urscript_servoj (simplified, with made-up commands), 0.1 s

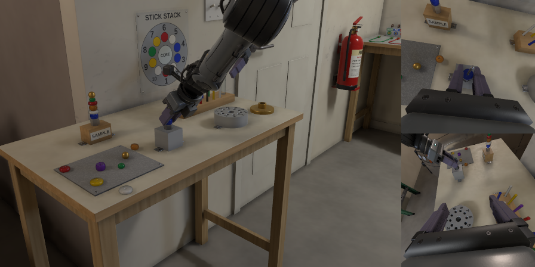R joints 48 47 -92 92 -16 12 -137, 442 -75 171, 17 81 -57, 98 -21 -1, 94. L joints 5 47 -55 97 7 -31 -128, 454 233 86, 67 -16 -72, -24 -97 0, 24. Torso joints 670. Base. Camera -189 1100 469, 48 -79 -37, -85 -52 -1
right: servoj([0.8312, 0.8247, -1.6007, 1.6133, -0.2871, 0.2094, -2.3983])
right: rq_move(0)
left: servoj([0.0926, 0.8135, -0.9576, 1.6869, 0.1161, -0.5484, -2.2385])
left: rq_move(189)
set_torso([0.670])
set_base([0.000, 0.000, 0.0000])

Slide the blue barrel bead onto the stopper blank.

right: servoj([0.8310, 0.8252, -1.6007, 1.6143, -0.2870, 0.2089, -2.3981])
left: servoj([0.0921, 0.8141, -0.9574, 1.6864, 0.1129, -0.5501, -2.2365])
left: rq_move(159)
